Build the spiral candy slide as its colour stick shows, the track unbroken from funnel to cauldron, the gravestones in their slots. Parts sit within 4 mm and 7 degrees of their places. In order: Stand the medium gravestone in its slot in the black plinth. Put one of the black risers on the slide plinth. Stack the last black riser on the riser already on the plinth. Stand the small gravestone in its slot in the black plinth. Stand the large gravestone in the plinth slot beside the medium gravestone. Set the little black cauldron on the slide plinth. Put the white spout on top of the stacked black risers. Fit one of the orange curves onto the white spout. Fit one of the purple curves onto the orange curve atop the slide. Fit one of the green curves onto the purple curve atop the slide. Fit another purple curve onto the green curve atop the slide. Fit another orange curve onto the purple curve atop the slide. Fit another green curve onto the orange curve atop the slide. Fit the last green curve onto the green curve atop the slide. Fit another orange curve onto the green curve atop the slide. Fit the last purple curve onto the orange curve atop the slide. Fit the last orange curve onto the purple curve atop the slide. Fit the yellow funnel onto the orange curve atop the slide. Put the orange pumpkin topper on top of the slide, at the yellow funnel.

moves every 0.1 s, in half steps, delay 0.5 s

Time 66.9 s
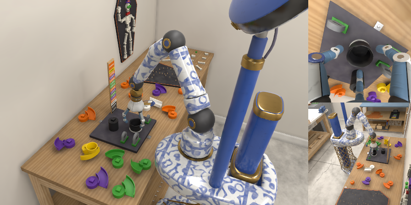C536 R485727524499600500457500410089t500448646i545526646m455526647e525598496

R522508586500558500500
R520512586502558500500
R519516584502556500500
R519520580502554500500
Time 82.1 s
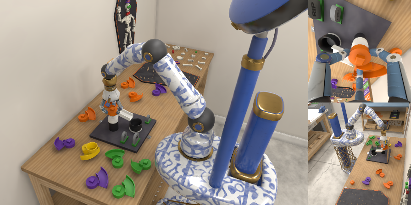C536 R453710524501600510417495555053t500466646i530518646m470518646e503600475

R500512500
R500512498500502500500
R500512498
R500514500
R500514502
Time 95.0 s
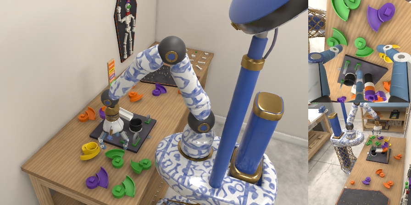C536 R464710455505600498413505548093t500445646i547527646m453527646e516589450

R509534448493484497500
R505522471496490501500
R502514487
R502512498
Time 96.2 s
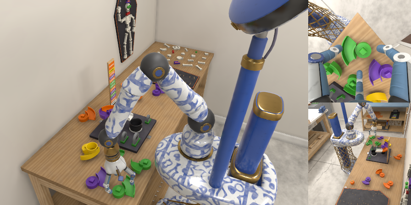C536 R469729422513599493402514514093t500445646i547527646m453527646e503598440

R500542500t500505500i496497500m504498500
R500532500t500505500i496498500m504498500
R500520500t500504500i496498500m504498500
R500510500t500504500i496498500m504498500
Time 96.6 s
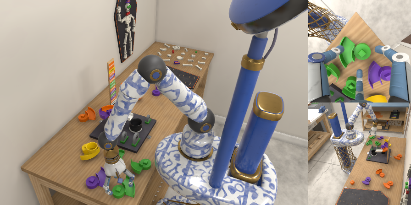C536 R469734421513599492402514514082t500451646i543525646m457524646e498602439

Rt500504500i496498500m504498500
Rt500504500i496498500m504498500
Rt500504500i496498500m504498500
R500500500t500504500i496498500m504498500
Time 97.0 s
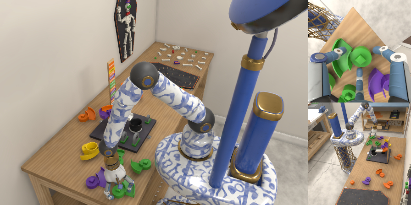C536 R469742421513599492402514514071t500457646i538522646m462522646e493607438

Rt500504500i496498500m504498500
Rt500499500i496498500m499500500
Rt500505499i493496498m507495498
R500498500t500516495i480488492m521488492
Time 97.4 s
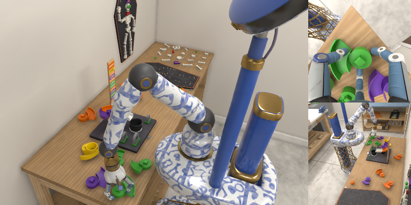C536 R469743421513599492402514514062t500461646i534520646m466520646e493607438

R500488500t500527490i469482484m533482484
R501476504t500528488i467481482m534481482
R499466514500506500500
R495458529500512498500t500526489m533480482
R492446556500524498500
R486438582500536500500
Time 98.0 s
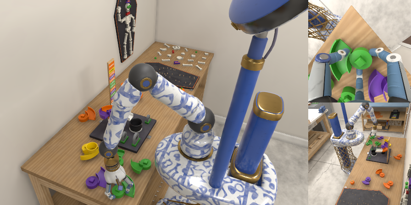C536 R469743421513599492402514514054t500465646i530517646m469517646e493607438

R485436594500542500500
R483442597500544498500
R483446597500546498500
R484448601502546500500
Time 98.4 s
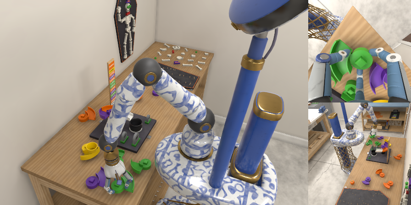C536 R468734425512599491403514521052t500467645i530517646m470518646e500600444

R482450601502544500500
R482452601502544500500
R482454603502546498500
R482456603500548498500
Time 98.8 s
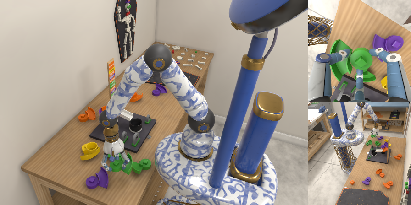C536 R464721446509599487415514551052t500467645i530517646m470518646e509593454

R482458603500548500500
R482462603502546500500
R482466605502546500500
R482470605502546500500
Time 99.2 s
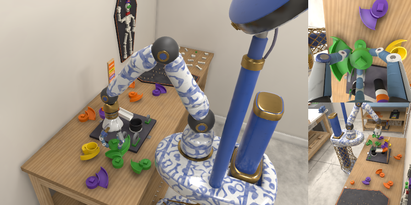C536 R461710469504599485437514577052t500467645i530517646m470518646e513590460

R480474605502548500500
R482484601502546500500
R485498584500538500500i466482482
R489510565500530500500
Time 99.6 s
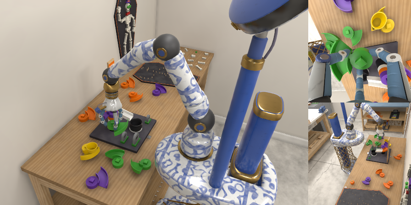C536 R457701489500599484465515593052t500467645i530517646m470518646e513591465

R495518540502518500500
R497520519502508500500
R499518506
R500514500
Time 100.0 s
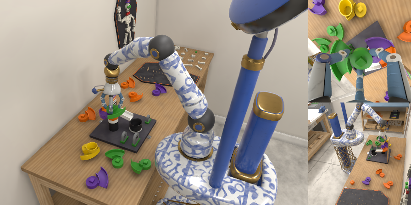C536 R453696515495599486504515599052t500467645i530517646m470518646e508597474

R500508500502500502500
hold
hold
R502502500
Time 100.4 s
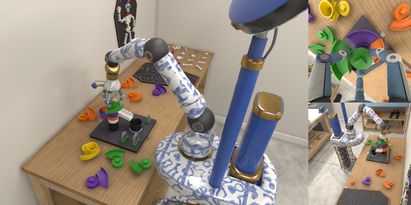C536 R452700522494599486516514598052t500467645i529517646m470518646e505600477

R502506500502502500500
R504510499
R504510497
R502510498
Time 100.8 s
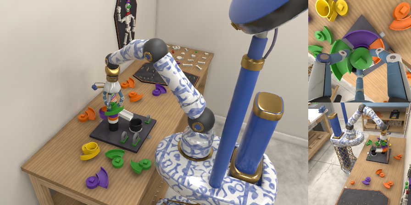C536 R452702523493599487516514598052t500467645i529517646m470518646e505600477

R500512500
R500514500
R500516500
R500514500
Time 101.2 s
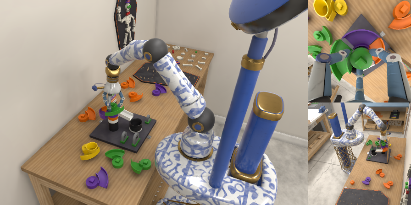C536 R452703523493599488517513598052t500467645i529517646m470518646e505600477

R500512500
R500508500
R500504500t500525490m534481482
R500502500
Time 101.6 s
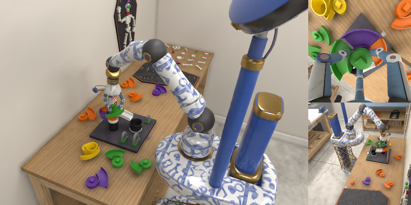C536 R452706522493599488517513598052t500467645i529517646m470518646e503602478

hold
hold
R500500500t500513496i482490493m519490493
Rt500501500i499500500m501500500
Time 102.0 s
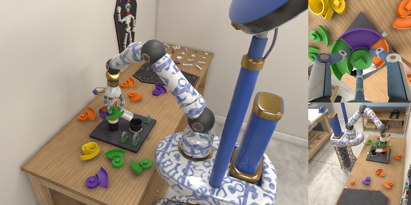C536 R452709522493599488517513598052t500467645i529517646m470518646e503602478

R500498500t500499500i501500500m499500500
Rt500499500i501501500m499500500
R500500500t500498500i501501500m499500500
Rt500498500i501501500m499501500
Rt500491500i508504500m493504500
R500498500t500486500i512507500m488507500
R500488500t500485500i513507500m487507500
R500472498i509505500
R499454494
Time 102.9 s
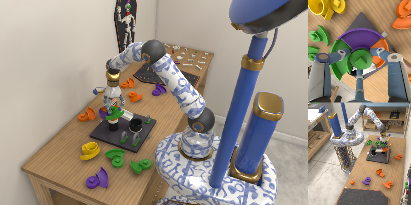C536 R452708522493599488517513598058t500464646i532519646m467519646e503602478

R498444488500502498500
R497446470501506496500
R492456447501508494500
R488476421501512492500
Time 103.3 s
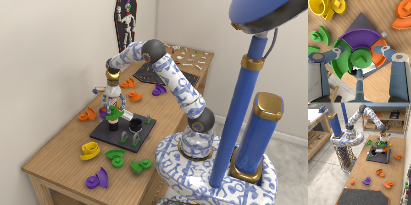C536 R452705522493599488517513598088t500448646i545526646m455526646e504601477

R485496405501516492500
R483512395501518492500e496492444
R482524391500518490500
R482532389500518490500
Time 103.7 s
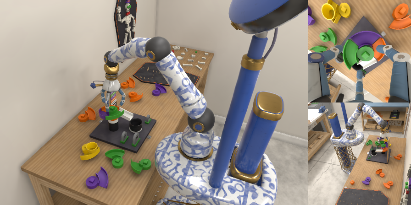C536 R451694515495599489521512597092t500446646i547527646m453527646e508596471

R484538391501518492500
R485544393503518491500
R483548395503516491500
R483550397501516492500
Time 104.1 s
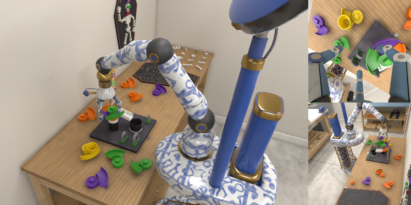C536 R448696493500600490534509594092t500446646i547527646m453527646e507594459

R484552399501518492500
R484554399503518493500
R486556401503516493500
R487556409503514493500
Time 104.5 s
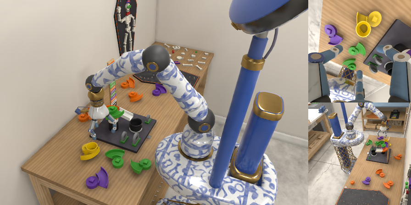C536 R444706469506599492547505588092t500446646i547527646m453527646e503597449

R488552423501512496500
R491540449502508498500
R495526470500504498500
R500518488
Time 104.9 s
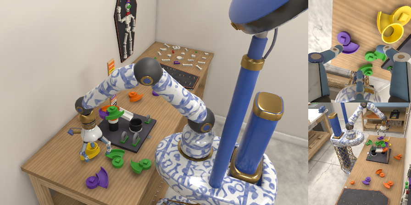C536 R440718446511599492558500581092t500446646i547527646m453527646e496605437

R500512498
R500506500
hold
hold
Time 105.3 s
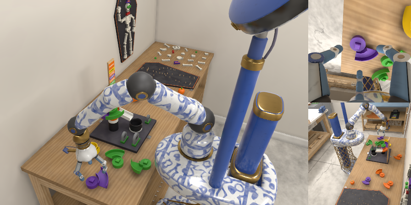C536 R438727434514599493563497577092t500446646i547527646m453527646e491612430

hold
R500506500t500506500i496497500m505497500
R500516498500500502500
R497528496i495497500
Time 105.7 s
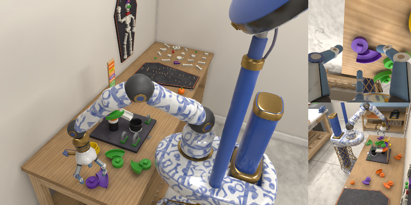C536 R438729433514599492563497577092t500446646i547527646m453527646e490613430

R500538498t500505500i495498500m505497500
R498540500500500502500t500505500i495498500
R500538500i496498500m504498500
R500530500t500504500i496497500m504498500
R500522500t500504500i496497500m504498500
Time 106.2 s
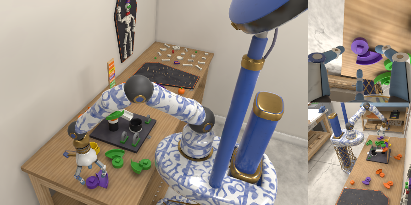C536 R438733433513599492563498577082t500452646i543525646m458524646e489615430

R500510500t500504500i496497500m504498500
Rt500504500i496498500m504498500
Rt500504500i496498500m504498500
Rt500504500i496498500m504497500
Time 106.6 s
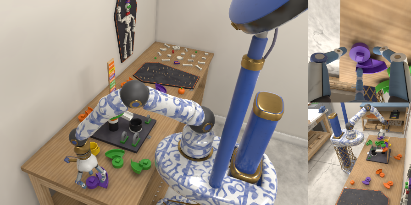C536 R438741433512599493563498577071t500457646i538522646m462522646e486620429

Rt500504500i496498500m504497500
Rt500504500i496498500m504497500
Rt500504499i494496498m506496498
Rt500515496i480488493m520489493
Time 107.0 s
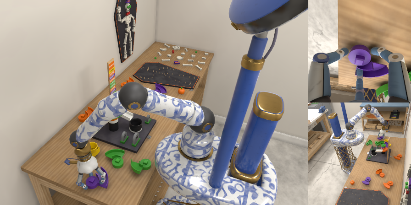C536 R438742433512599493563498577061t500462646i533519647m466520646e485620429

Rt500525490i469482484m531482484
R500488500t500528489i466481482m534481482
R500472502
R501452508m532481483
R503434518t500526489
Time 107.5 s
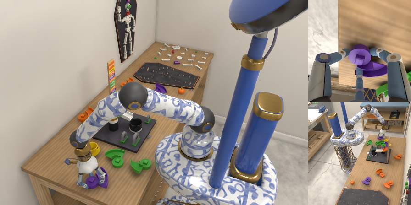C536 R438742433512599493563498577055t500465646i531518646m469518646e485620429

R507422537i467480482
R508416557
R512418575
R514426587
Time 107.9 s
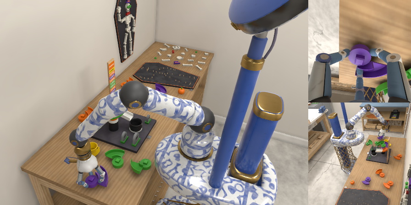C536 R438738433512599493563498577052t500466646i530517646m471517646e488616430

R515434595
R516440601
R517446605
R516450609
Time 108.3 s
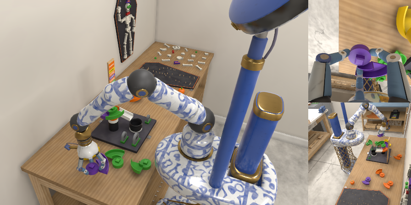C536 R439721443511599493563498577052t500466646i530517646m471517646e495606436

R518456609
R518460611500500498500
R519464614
R517470615
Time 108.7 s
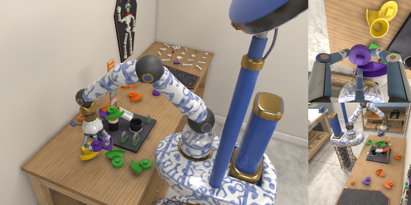C536 R443706464512599493563498577052t500466646i530517646m471517646e500599446

R516476613
R518482611
R516492599
R512502579
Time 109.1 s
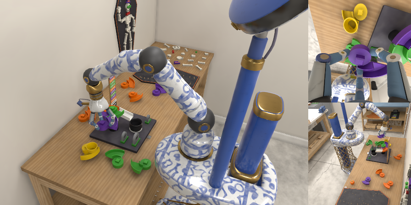C536 R447697489512599492563498577052t500466646i530517646m471517646e501598456

R509510547
R504514522
R501514508
R500512502
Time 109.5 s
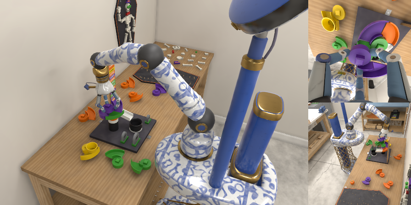C536 R452692514513599492563498577052t500466646i530517646m471517646e499602468

hold
hold
hold
R500504500502502502500
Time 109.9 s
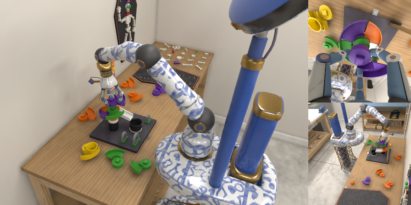C536 R453695523513599492563498577052t500466646i530517646m471517646e498605472

R502508498503502504500
R504510497503502504500
R504510497
R500512500500500502500
